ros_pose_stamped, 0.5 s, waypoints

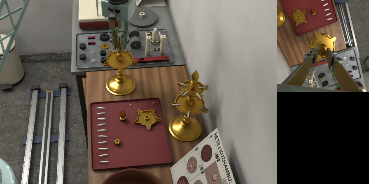R 664 -528 268, 0 0 -100, 46 89 0, 28. Camera -563 -461 1283, 67 -9 -74, -11 -99 2
pose: {position: {x: 0.6644, y: -0.5284, z: 0.2678}, orientation: {x: -0.234, y: -0.972, z: 0.002, w: 0.001}}
gripper: {position: 0.0278}

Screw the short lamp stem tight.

pose: {position: {x: 0.6644, y: -0.5284, z: 0.2698}, orientation: {x: -0.233, y: -0.972, z: 0.002, w: 0.001}}
gripper: {position: 0.0381}
